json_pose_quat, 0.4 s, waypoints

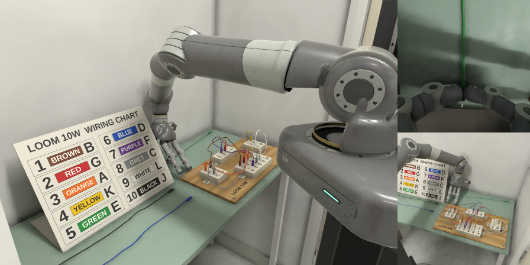R 324 -609 14, 5 16 -99, -65 75 9, 1, tips 0 -14 158, 30 114 166, 0 10 160, -30 116 164. Base. Camera 464 377 562, -27 -88 -38, -96 29 1
{"arm": {"position": [0.324, -0.609, 0.014], "rotation": [0.051, -0.346, 0.934, 0.065], "gripper": 0.001, "thumb": [0.000, -0.014, 0.158], "index": [0.030, 0.114, 0.166], "middle": [0.000, 0.010, 0.160], "ring": [-0.030, 0.116, 0.164]}, "base": [0.000, 0.000, 0.000]}

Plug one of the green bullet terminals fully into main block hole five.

{"arm": {"position": [0.304, -0.593, 0.029], "rotation": [0.044, -0.357, 0.930, 0.079], "gripper": 0.000, "thumb": [0.000, -0.010, 0.156], "index": [0.030, 0.106, 0.171], "middle": [0.000, 0.003, 0.157], "ring": [-0.030, 0.108, 0.169]}}
